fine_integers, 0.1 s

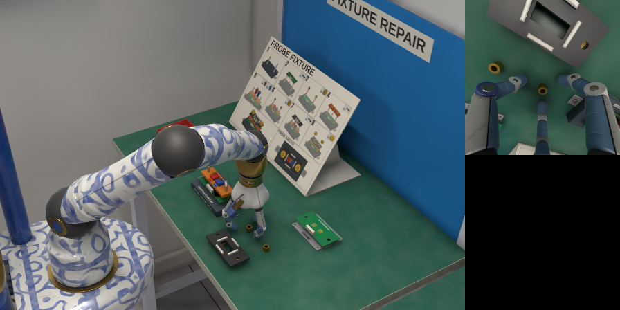R 480 7 17, -1 1 -100, -14 99 1, 58, tips 0 -37 147, 32 19 147, -32 18 147. Base. Camera -8 -1093 1131, 30 75 -60, 93 -37 0
47990,684,1668,2160,-31287,-149,5770,0,-3693,14663,3167,1856,14662,-3216,1814,14663,0,0,0

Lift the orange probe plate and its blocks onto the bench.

48091,647,2044,2160,-31287,-148,5793,0,-3654,14670,3222,1883,14651,-3251,1809,14654,9,7,0
